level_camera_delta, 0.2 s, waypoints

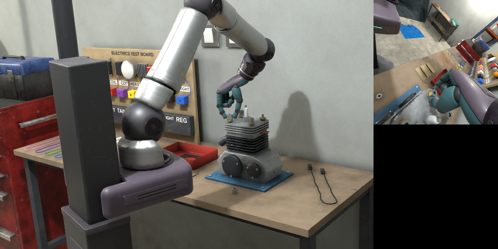R 109 430 1675, 0 100 0, -95 0 31, 8, tips 15 30 124, 15 63 125, 7 43 74, -10 40 66, -22 39 60. Base. Camera 1451, -2 26 97, 100 7 0

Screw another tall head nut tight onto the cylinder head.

R500501501500529500496t500502500i500497500m500500500r500500500l500500500 B500500500
